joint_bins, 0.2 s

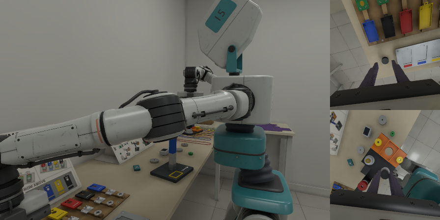R joints 119 33 -92 129 -63 84 168, 284 -85 237, 1 4 -100, -96 -29 -2, 30. L joints 89 72 -105 46 -85 88 -33, 363 688 60, -21 3 -98, -12 -99 0, 50. Torso joints 354. Base. Camera 13 863 429, 39 -91 -12, -92 -39 0

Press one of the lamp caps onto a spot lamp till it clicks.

127 128 127 130 126 126 129 0 128 128 128 128 128 128 128 100 128 128 128 128
